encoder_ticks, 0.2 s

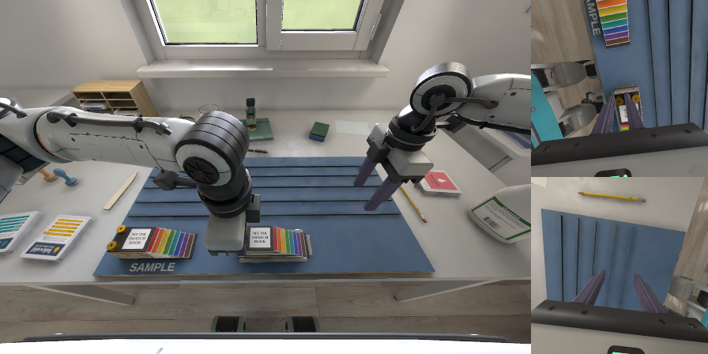R joints 107 57 -104 113 -82 86 -36, 418 -256 87, 0 0 -100, -100 -1 0, 66. L joints 90 24 -85 127 93 -94 -168, 294 53 78, 0 0 -100, 100 -1 0, 24. Torso joints 241. Base. Head 0 49. Camera 148 0 458, 66 0 -75, 0 -100 0
3260,2694,860,3335,1118,3027,1641,66,3068,2322,1078,3492,3101,980,140,24,241,0,0,2048,2049,2602

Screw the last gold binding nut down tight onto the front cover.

3260,2694,860,3335,1117,3027,1641,66,3068,2322,1078,3492,3101,981,282,24,241,0,0,2048,2048,2602
